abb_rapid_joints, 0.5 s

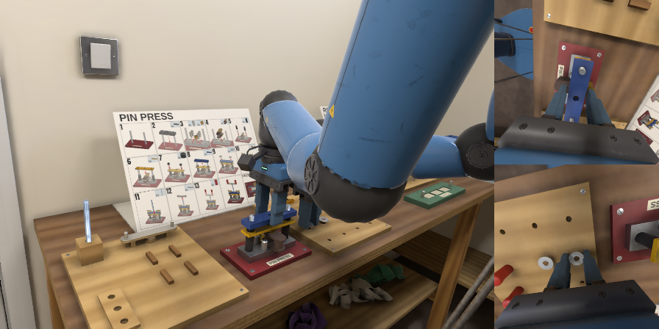R joints -8 9 81 0 -90 8, 484 -157 833, 0 0 -100, 0 100 0, 27. L joints -29 13 87 0 -101 -61, 463 5 899, 0 0 -100, 100 0 0, 38. Torso joints 782. Base. Camera 2 450 1204, 74 -60 -30, -61 -79 7
T_ROB_R: MoveAbsJ [-8.3,8.6,81.5,-0.1,-90.0,8.1], vmax, fine, tool0;
T_ROB_R: g_MoveTo 26.7;
T_ROB_L: MoveAbsJ [-28.8,13.1,87.5,0.0,-100.6,-61.3], vmax, fine, tool0;
T_ROB_L: g_MoveTo 37.8;
Set_torso [782.1];
Set_base [0.0,0.0,0.0];

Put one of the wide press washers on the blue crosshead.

T_ROB_R: MoveAbsJ [-10.8,8.2,88.0,-0.1,-96.1,18.5], vmax, fine, tool0;
T_ROB_R: g_MoveTo 0.0;
T_ROB_L: MoveAbsJ [-19.7,13.9,93.6,0.0,-107.5,-47.1], vmax, fine, tool0;
T_ROB_L: g_MoveTo 27.8;
Set_base [-0.2,0.0,0.0];
